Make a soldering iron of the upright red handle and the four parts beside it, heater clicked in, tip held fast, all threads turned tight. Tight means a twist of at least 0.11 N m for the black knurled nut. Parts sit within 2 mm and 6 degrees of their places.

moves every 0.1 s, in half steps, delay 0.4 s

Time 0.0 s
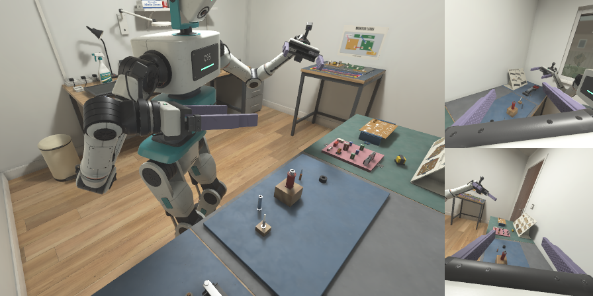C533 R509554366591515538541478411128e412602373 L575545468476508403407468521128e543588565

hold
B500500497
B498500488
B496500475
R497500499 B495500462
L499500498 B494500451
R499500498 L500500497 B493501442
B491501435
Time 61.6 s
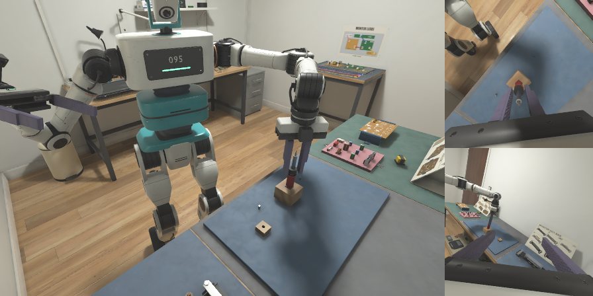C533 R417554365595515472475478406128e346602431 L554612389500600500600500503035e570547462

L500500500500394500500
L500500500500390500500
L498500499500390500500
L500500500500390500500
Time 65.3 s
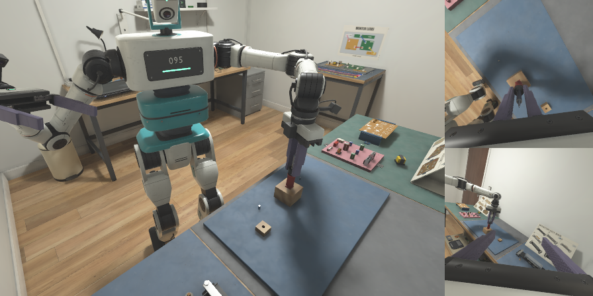C533 R417554365595515472475478406128e346602431 L554612389500600500524500403025e570548462

L500500500500600500500
L500500500500600500500
L500500500500602500500
L500500500500602500500
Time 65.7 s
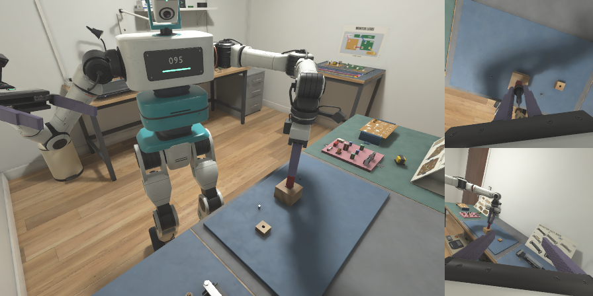C533 R417554365595515472475478406128e346602431 L554612389500600500454500411025e570548462

L500500500500602500500e500494500
L501500498500602500500
L501500498500600500500
L500500500500600500500
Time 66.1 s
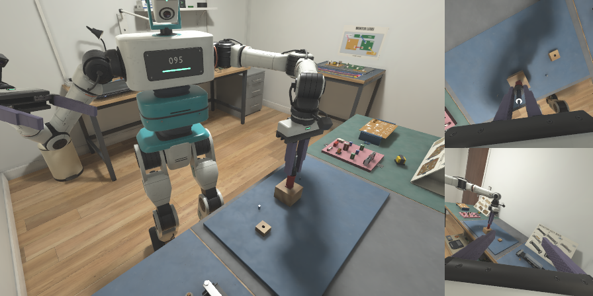C533 R417554365595515472475478406128e346602431 L554612389500600500405500468025e570548462

L500500500500602500500
L500500500500602500500
L501500498500602500500
L501500498500602500500
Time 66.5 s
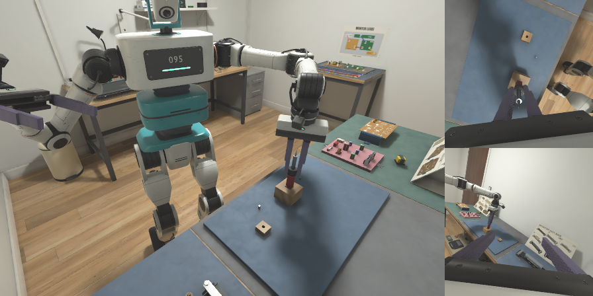C533 R417554365595515472475478406128e346602431 L554612389500600501409500541025e570547462

L500500500500600500500
L500500500500600500500
L500500500500602500500
L500500500500602500500
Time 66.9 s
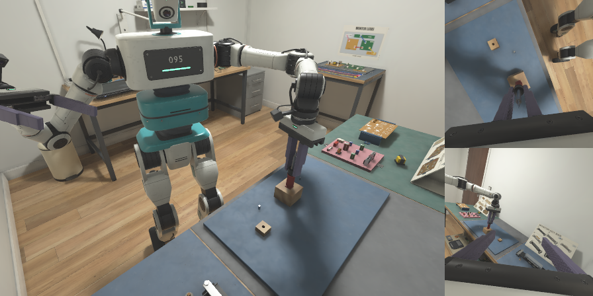C533 R417554365595515472475478406128e346602431 L554612389500600501455499589025e570547462

L500500500500596500500
L501500498500560500500
L501500498500524500500
hold
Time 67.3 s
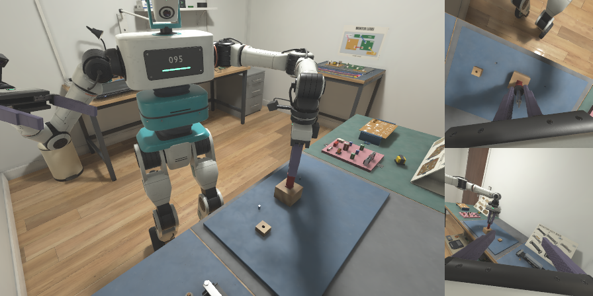C533 R417554365595515472475478406128e346602431 L554612389500600500537499593025e570547462

hold
L500500500500502500525
hold
hold
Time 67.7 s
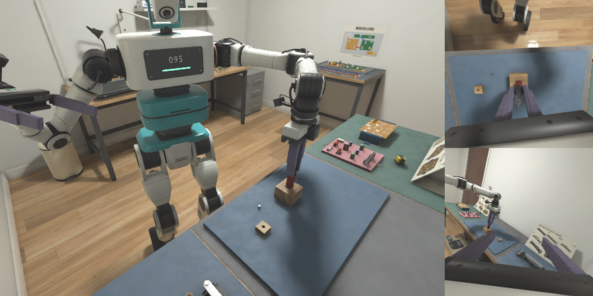C533 R417554365595515472475478406128e346602431 L554612389500600500567500574026e570547462

hold
hold
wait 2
L500490500
L500474500
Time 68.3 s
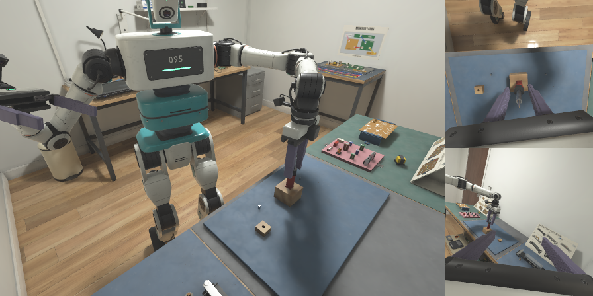C533 R417554365595515472475478406128e346602431 L554612388500600500568500574051e570547462

L498450499
L498430499
L500412500e496454499
L503406505
L511416525
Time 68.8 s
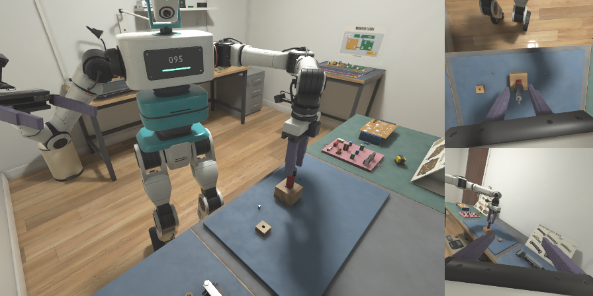C533 R417554365595515472475478406128e346602431 L554608388500600500568500573051e570546462

L520436547
L527464564
L528486568
L523496552
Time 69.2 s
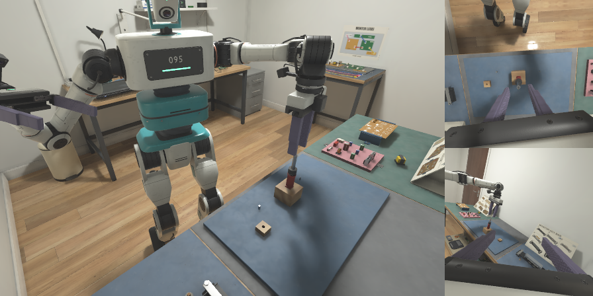C533 R417554365595515472475478406128e346602431 L554589389500600500568500573051e569537461

L515498532
L506500515
hold
L500500500
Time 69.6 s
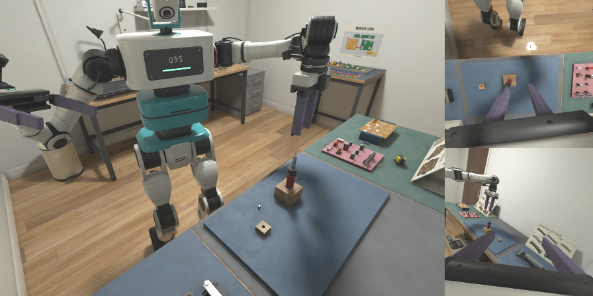C533 R417554365595515472475478406128e346602431 L560583403501600500568500573051e574535472

hold
hold
hold
hold
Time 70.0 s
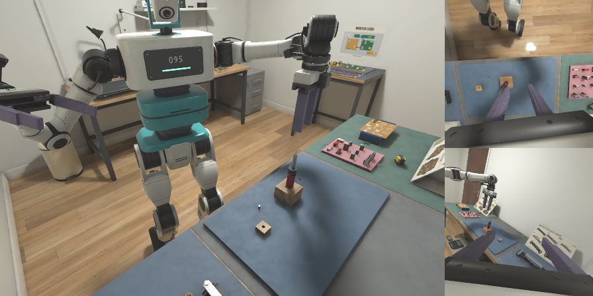C533 R417554365595515472475478406128e346602431 L561582405500600500568500573051e576535476

hold
hold
hold
hold
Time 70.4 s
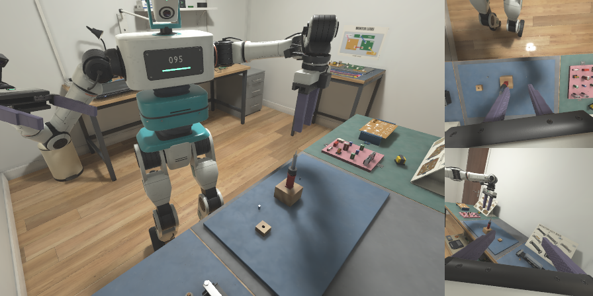C533 R417554365595515472475478406128e346602431 L561582405500600500568500573051e576535476

hold
hold
hold
hold
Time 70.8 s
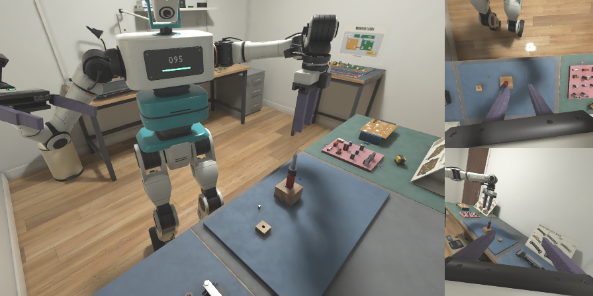C533 R417554365595515472475478406128e346602431 L561582405500600500568500573051e576535476

done
